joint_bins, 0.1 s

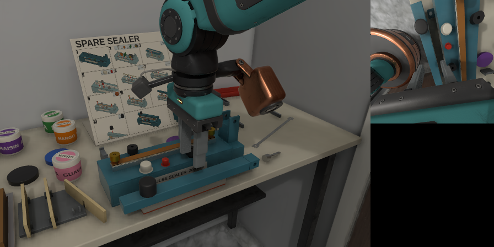R joints -24 -11 129 0 62 102, 460 180 95, 0 0 -100, 98 20 0, 41. Camera 33 313 379, 86 -24 -45, -27 -96 0

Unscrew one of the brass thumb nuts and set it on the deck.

133 131 125 128 129 153 96
